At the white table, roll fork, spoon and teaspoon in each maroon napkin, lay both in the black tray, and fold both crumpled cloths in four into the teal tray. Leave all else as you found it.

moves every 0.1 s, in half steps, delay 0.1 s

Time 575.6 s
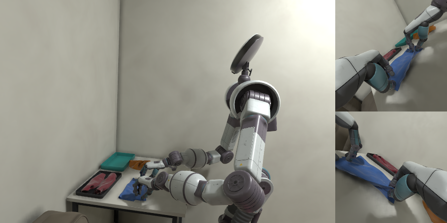C508 R471667611456590498410456494000t520549652i527565655m506564654e617636675 L471665560468591526572541443017t521460653i530424655m506424654e576594444

L503458497499502498500
L499458498497506497500t500499500i500501500m500501500
L490466503496512495500t500497499i500502499
L480476507495520494500t501493498i500505499m500502500e436442489
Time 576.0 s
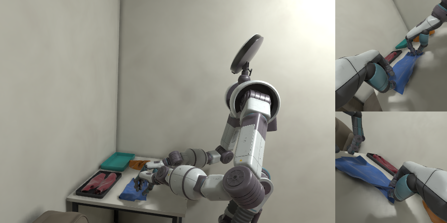C508 R471667611456590498410456494000t520549652i527565655m506564654e617636674 L471657559471592525570539440016t521460653i530425655m506424654e571586440

L473484512494524492500t500498500i500501500e425440498
L469486513494522492500t500498500i500501500m500501500e420440505
L465486514492520494500t500494499i500503499m500502499e420438511
L465492514494522492500t500500501i500500501m500501500e421442518
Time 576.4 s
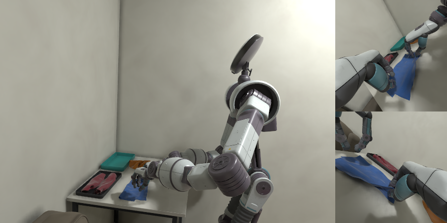C508 R471667611456590498410456494000t520549652i527565655m506564654e617636674 L466654562479595524561532428010t522456653i530427654m506426654e555575441

L462494517495522494500t500499500i500501500e421444525
L459500517495522494500t500503501i500498501m500500501e425452529
L457502521493524495500e435472537
L458508525495524497500e450500543
